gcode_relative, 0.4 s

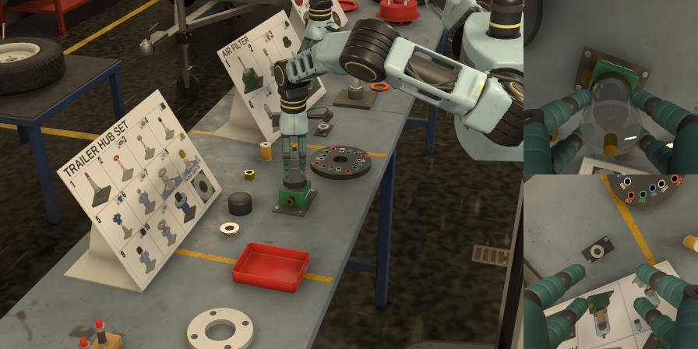R 453 -378 219, 0 0 -100, 69 72 0, 46, tips 19 -31 131, 19 31 131, -19 31 131, -19 -31 131. L 491 -17 119, 0 0 -100, -12 99 0, 34, tips 20 25 130, 19 -25 131, -19 -24 131, -19 25 131. Base. Camera 340 1418 904, 14 -86 -50, -99 -14 -4

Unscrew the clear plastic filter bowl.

T1 G91 G1 X0.0 Y0.0 Z0.0 A0.0 B0.0 C0.0 S46.2
T2 G91 G1 X-0.7 Y-0.1 Z0.5 A0.1 B0.1 C-12.9 S48.6
T2 M100 (thumb) -0.9 10.9 1.7
T2 M100 (index) 0.0 -13.6 1.7
T2 M100 (middle) 0.0 -14.7 1.7
T2 M100 (ring) 0.0 12.6 1.6
